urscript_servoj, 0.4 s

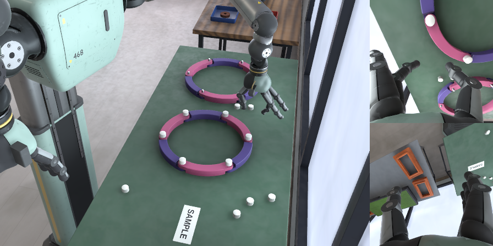R joints 1 136 3 110 -75 44 27, 399 -467 440, 0 0 -100, 0 100 0, 126, tips 0 -75 145, 23 74 147, 0 74 147, -23 74 147. L joints 87 68 -104 104 -72 -7 131, 472 403 101, 4 0 -100, -99 -10 -4, 54, tips 0 39 145, 23 -98 133, 0 -32 147, -23 -102 129. Torso joints 813. Base. Camera 849 -692 934, -41 67 -62, 85 52 1
servoj([0.0214, 2.3744, 0.0588, 1.9170, -1.3074, 0.7727, 0.4701]) # right
rq_move(0) # right
set_thumb([0.000, -0.075, 0.145]) # right
set_index([0.023, 0.074, 0.147]) # right
set_middle([0.000, 0.074, 0.147]) # right
set_ring([-0.023, 0.074, 0.147]) # right
servoj([1.5247, 1.1869, -1.8197, 1.8181, -1.2558, -0.1141, 2.2908]) # left
rq_move(146) # left
set_thumb([0.000, 0.039, 0.145]) # left
set_index([0.023, -0.098, 0.133]) # left
set_middle([0.000, -0.032, 0.147]) # left
set_ring([-0.023, -0.102, 0.129]) # left
set_torso([0.813])
set_base([0.000, 0.000, 0.0000])

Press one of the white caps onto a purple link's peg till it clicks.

servoj([0.0236, 2.3735, 0.0577, 1.9181, -1.3080, 0.7728, 0.4697]) # right
servoj([1.5223, 0.8935, -1.8148, 1.7525, -1.2524, -0.1123, 2.2680]) # left
rq_move(165) # left
set_thumb([0.000, 0.033, 0.144]) # left
set_index([0.023, -0.103, 0.129]) # left
set_middle([0.000, -0.029, 0.146]) # left
set_ring([-0.023, -0.103, 0.130]) # left
set_base([0.000, 0.000, -0.0003])
